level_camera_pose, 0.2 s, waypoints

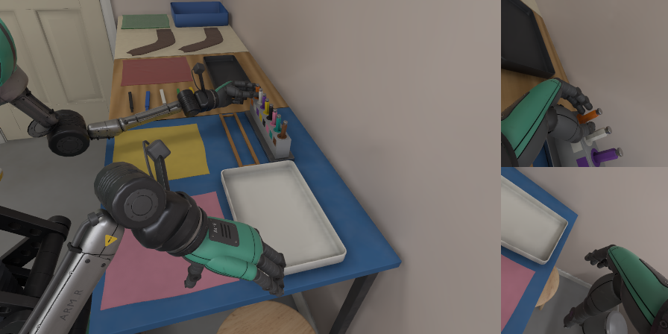R -6 419 253, 0 100 0, 98 0 17, 96, tips 15 -12 123, 21 106 124, 4 106 125, -13 107 122, -28 104 102. L 40 478 941, 100 5 -4, -4 -9 -100, 20, tips 15 -29 125, 24 -64 126, 6 -65 126, -10 -41 59, -22 -40 54. Base. Camera 1349, 3 64 76, 100 -5 0
R498605313500600500598500517096t500500500i500500500m500500500r500500500l500500500 L510620485600505496496491400020t500500500i500500500m500500500r500500500l500500500 B500500500

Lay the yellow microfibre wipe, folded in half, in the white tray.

Lt500500499i500499499m500501499r500502503l500500501
